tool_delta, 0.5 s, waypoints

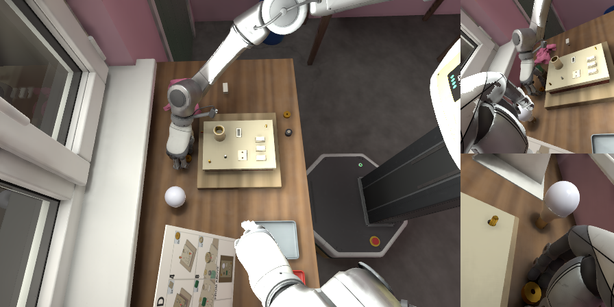R -167 852 330, 0 100 0, -33 0 -94, 32, tips 15 27 134, 26 75 136, 7 75 135, -11 43 71. L 46 583 21, 0 100 0, 51 0 -86, 74, tips 9 10 133, 16 -112 134, 6 -47 80, -11 -43 71. Base. Camera 871, -3 93 37, 100 3 0

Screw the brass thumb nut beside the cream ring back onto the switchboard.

R500500501500500500472t501507500i500490499m500492500r500500501 L500500500t500500500i500500500m500501500r500500500 B500500500
